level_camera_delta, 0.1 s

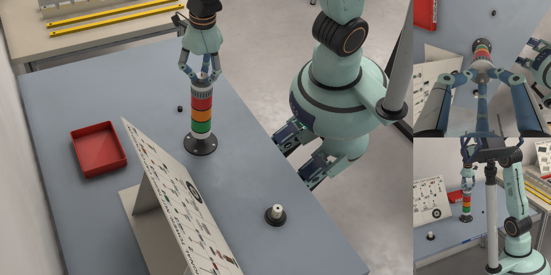R 6 678 823, 1 100 0, 97 -1 25, 22, tips 0 -19 147, 17 9 147, -16 10 146. Base. Camera 1712, 2 74 67, 100 -2 0

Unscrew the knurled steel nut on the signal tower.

R500499500500501500485t500510496i491491494m510493494 B500500500
